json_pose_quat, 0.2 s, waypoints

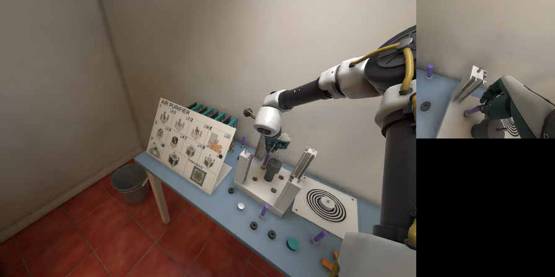R 467 -501 157, 2 -5 -100, 17 -98 5, 0, tips 13 38 125, 21 52 124, 4 53 124, -10 40 66, -21 39 60. Base. Head -24 34. Camera 122 -42 617, 70 -33 -63, -40 -91 4
{"arm": {"position": [0.467, -0.501, 0.157], "rotation": [0.026, 0.996, 0.085, 0.009], "gripper": 0.000, "thumb": [0.013, 0.038, 0.125], "index": [0.021, 0.052, 0.124], "middle": [0.004, 0.053, 0.124], "ring": [-0.010, 0.040, 0.066], "little": [-0.021, 0.039, 0.060]}, "base": [0.000, 0.000, 0.000], "head": [-0.416, 0.594]}

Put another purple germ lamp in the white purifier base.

{"arm": {"position": [0.461, -0.498, 0.192], "rotation": [0.026, 1.000, 0.011, 0.007], "gripper": 0.029, "thumb": [0.014, 0.020, 0.125], "index": [0.021, 0.070, 0.125], "middle": [0.004, 0.073, 0.125], "little": [-0.021, 0.039, 0.059]}}
